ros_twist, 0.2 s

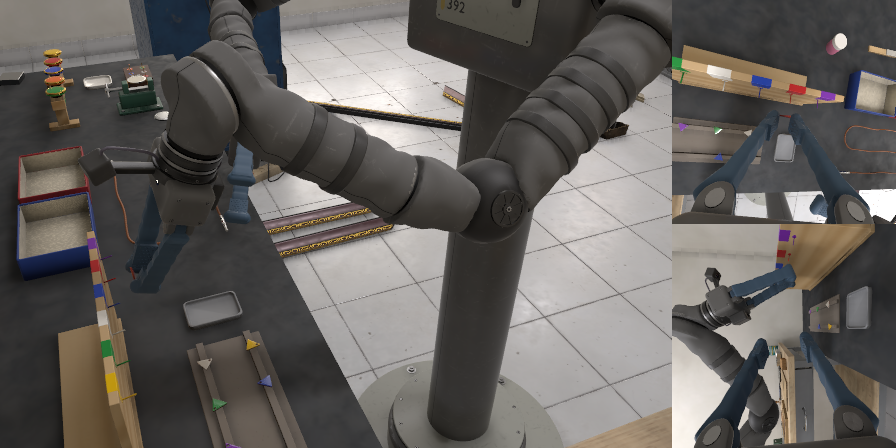R 513 -44 156, 61 78 -14, 6 -22 -97, 50. L 672 -5 132, 32 -28 -91, -30 -94 19, 16. Camera 875 588 607, -53 -63 -57, -77 64 0

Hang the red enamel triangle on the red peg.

right_twist: {linear: {x: 0.000, y: 0.000, z: 0.000}, angular: {x: 0.00, y: 0.00, z: 0.00}}
right_gripper: {position: 0.050}
left_twist: {linear: {x: 0.043, y: -0.014, z: -0.012}, angular: {x: 0.01, y: 0.02, z: 0.00}}
left_gripper: {position: 0.015}
